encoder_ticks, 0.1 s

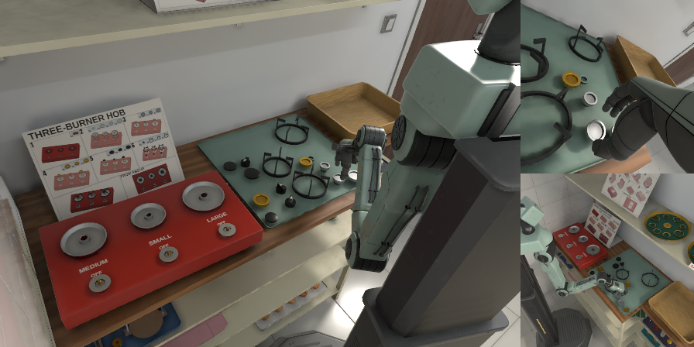R joints 19 1 124 2 -88 -2, 528 -128 74, 0 0 -100, 96 -28 0, 58, tips 19 18 148, 31 95 150, 8 95 150, -13 48 80. Torso joints 679. Base. Camera -385 467 909, 72 -23 -65, -22 -97 9
2267,2058,3464,2070,1042,2020,58,19,18,148,31,95,150,8,95,150,-13,48,80,679,0,0,2048

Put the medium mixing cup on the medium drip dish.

2267,2055,3459,2070,1051,2020,58,19,18,148,31,95,150,8,95,150,-13,49,80,679,0,0,2048
